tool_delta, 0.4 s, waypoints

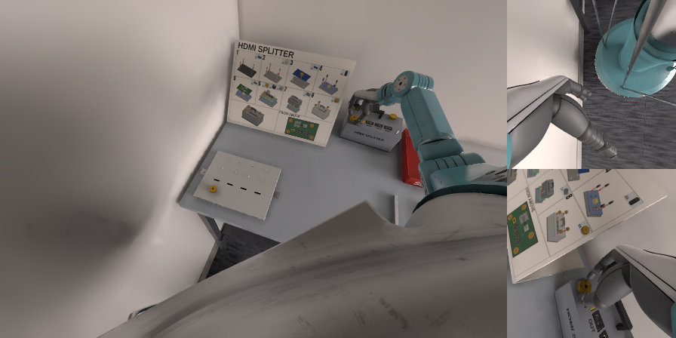R 370 527 571, -1 100 1, -27 -2 96, 19, tips 12 22 124, 15 68 125, 7 44 74. L -209 835 -229, 31 70 -64, 28 -71 -65, 96, tips 15 12 123, 21 -106 124, 4 -106 125. Base. Head -26 57. Camera 1479, 0 84 54, 100 0 0

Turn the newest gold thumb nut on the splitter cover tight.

R518493500500500500497t505504499i500500500m500500500 L500500500 B500500500 E501500
